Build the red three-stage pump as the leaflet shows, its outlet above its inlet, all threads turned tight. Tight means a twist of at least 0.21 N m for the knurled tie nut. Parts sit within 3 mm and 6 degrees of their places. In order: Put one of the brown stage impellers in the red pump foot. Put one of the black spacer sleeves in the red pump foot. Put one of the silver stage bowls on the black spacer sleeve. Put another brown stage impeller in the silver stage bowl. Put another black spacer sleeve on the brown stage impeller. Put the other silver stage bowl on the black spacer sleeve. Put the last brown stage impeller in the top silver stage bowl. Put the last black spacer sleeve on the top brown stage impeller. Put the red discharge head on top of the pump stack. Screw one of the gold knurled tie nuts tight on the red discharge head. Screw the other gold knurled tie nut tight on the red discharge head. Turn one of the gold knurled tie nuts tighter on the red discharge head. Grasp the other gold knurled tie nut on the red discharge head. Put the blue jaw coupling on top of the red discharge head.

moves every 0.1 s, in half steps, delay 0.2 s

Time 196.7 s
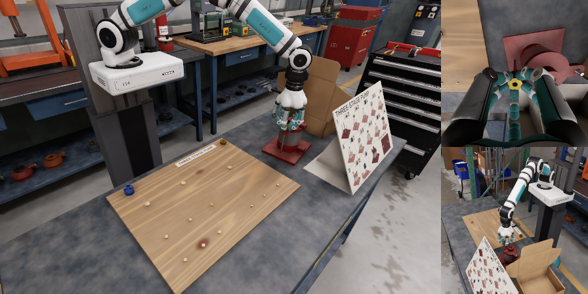C536 R565614446500600500596500474022t500482646i518492646m512515646r489515646l483494646e479502470

R502496500500604500500
R502496500500604498500
R500496500500604498500
R500496498500604498500
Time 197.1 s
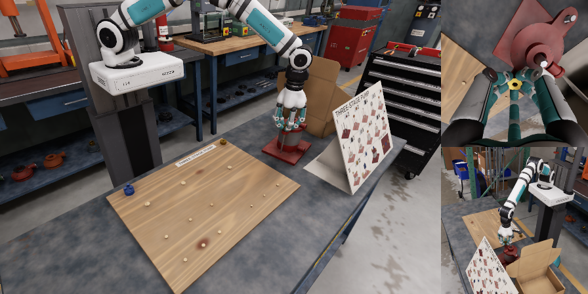C536 R565614446499600500548500412022t500482646i518493646m511516646r488515647l483494646e479502470

R500496498500604498500i484511490m490484490
R500496498500604498500
R500496498500604498500
R500498498500604498500
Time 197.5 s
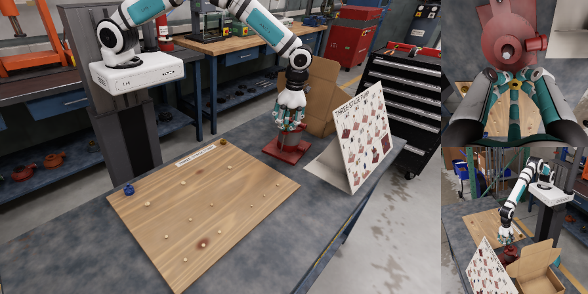C536 R565614447499600500471499404022t500482646i518493646m511516646r488515647l483494646e479502470

R500498498500604500500
R500496498500604500500
R498498498500604498500
R498498498500576498500
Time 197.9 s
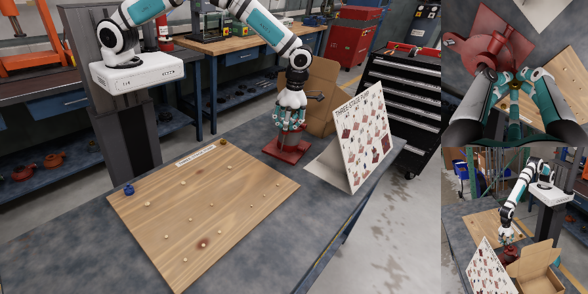C536 R565614447499600500411499454022t500482646i518493646m512516647r488516647l483494646e479502470

R498496498500534500500
hold
hold
R498498498500498498500t500509495i488507492m493488493r510490493l510505494
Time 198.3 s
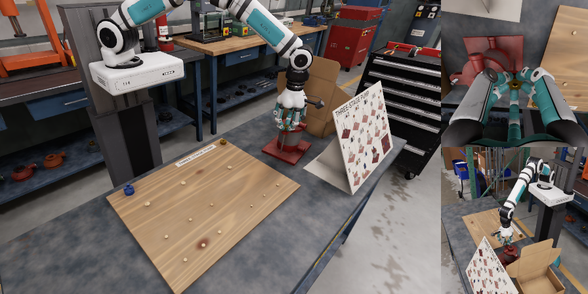C536 R565614446499600500400499507022t500482646i518493646m512516647r488516647l483494646e479503470

R498498498500496498500t500503498i496502498m498496498r503497498l503501498
Rt500499500i501500500m501500500r499500500l499500500
R498498498500490500500
R496498499500454500500t500499500i501500500m501500500r500500499
